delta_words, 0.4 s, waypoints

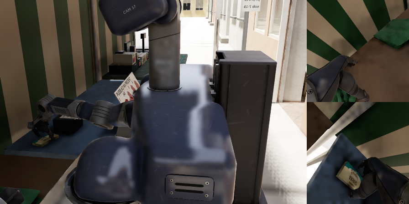R -521 573 1231, 16 93 34, -91 0 42, 51, tips 16 2 124, 15 92 126, 6 44 74, -10 40 66, -22 39 59. L -325 394 262, -17 99 3, 96 17 -20, 96, tips 15 11 123, 21 -104 125, 4 -105 126, -12 -105 122, -28 -104 102. Base. Camera 1398, 0 31 95, 100 1 0

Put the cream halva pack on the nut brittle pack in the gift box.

R down 12 tipaway 0 close 6t500505500i500496500m500499499r500500499l501500500 L right 0t500500500i500500500m500500500r500500500l500500500 B500500500
